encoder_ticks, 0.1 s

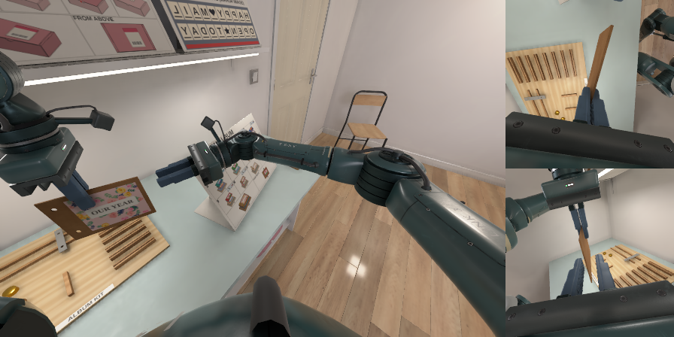R joints 82 2 -91 69 -11 55 -91, 380 223 306, -53 84 -10, 84 54 0, 20. L joints 133 81 -107 128 -68 107 -8, 299 328 314, -2 0 -100, -84 -54 2, 2. Torso joints 438. Base. Head 4 39. Camera 115 6 557, 78 5 -63, 7 -100 0
2985,2071,1009,2834,1926,2671,1010,20,3559,2973,833,3510,1275,3263,1956,2,438,0,0,2048,2092,2492

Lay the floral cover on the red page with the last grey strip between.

2984,2072,1008,2845,1924,2661,1010,20,3558,2973,833,3509,1275,3263,1955,0,438,0,0,2048,2092,2490
